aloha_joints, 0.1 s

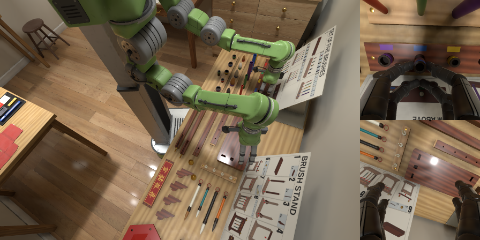R joints 31 -26 90 50 115 154 -7, 410 -400 178, 0 0 -100, 0 100 0, 126, tips 18 -74 147, 18 74 147, -18 74 147, -18 -74 147. L joints -25 29 28 34 37 -112 -52, 579 -37 40, 0 0 -100, 39 92 0, 16, tips 18 15 146, 18 -17 146, -18 -7 143, -18 6 143. Torso joints 730. Base. Camera 279 -664 866, -16 47 -87, 99 7 -15
[-0.438, 0.511, 0.495, 0.599, 0.637, -1.952, -0.899, 0.13, 0.018, 0.015, 0.146, 0.018, -0.017, 0.146, -0.018, -0.007, 0.143, -0.018, 0.006, 0.143, 0.549, -0.446, 1.579, 0.875, 2.005, 2.685, -0.114, 1.00, 0.018, -0.074, 0.147, 0.018, 0.074, 0.147, -0.018, 0.074, 0.147, -0.018, -0.074, 0.147, 0.730, 0.000, 0.000, 0.000]

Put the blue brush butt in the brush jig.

[-0.438, 0.515, 0.469, 0.597, 0.619, -1.917, -0.918, 0.01, 0.018, 0.006, 0.143, 0.018, -0.004, 0.142, -0.018, -0.004, 0.142, -0.018, 0.003, 0.142, 0.548, -0.443, 1.579, 0.871, 2.004, 2.686, -0.114, 1.00, 0.018, -0.074, 0.147, 0.018, 0.074, 0.147, -0.018, 0.074, 0.147, -0.018, -0.074, 0.147, 0.730, 0.000, 0.000, 0.000]
